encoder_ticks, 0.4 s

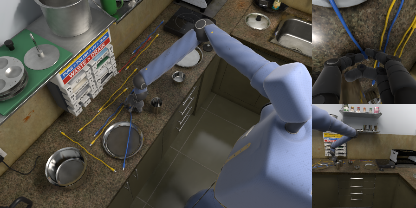R joints 84 30 -115 93 -55 -27 145, 852 -152 17, 36 -5 -93, 93 10 36, 0, tips 0 -12 168, 15 11 176, -15 -25 119. Torso joints 860. Base. Camera 200 567 1502, 30 -47 -83, -84 -54 0
3007,2385,739,3110,1427,1741,3703,0,0,-12,168,15,11,176,-15,-25,119,860,0,0,2048

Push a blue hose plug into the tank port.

3006,2383,737,3108,1425,1743,3702,0,0,1,159,15,-10,165,-15,-25,119,860,0,0,2048
